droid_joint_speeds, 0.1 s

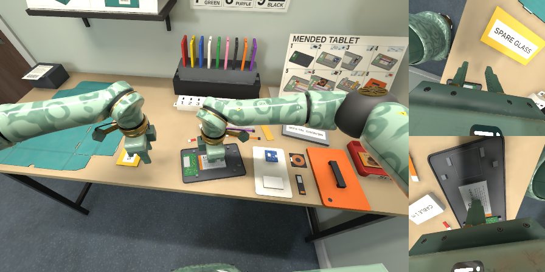R joints 84 19 -100 93 -132 91 136, 460 -54 23, 0 0 -100, -100 -7 0, 0. L joints 84 37 -91 104 -134 100 131, 465 149 71, 1 -1 -100, 100 6 1, 40. Torso joints 307. Base. Head -4 52. Camera 154 -6 536, 62 -5 -78, -7 -100 0

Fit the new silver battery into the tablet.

[-0.07, -0.04, -0.01, -0.11, -0.01, -0.06, -0.04, 1.00, 0.00, -0.01, 0.00, -0.04, 0.01, -0.01, -0.03, 0.64, -0.001, 0.000, 0.000, 0.00, 0.00, 0.00]
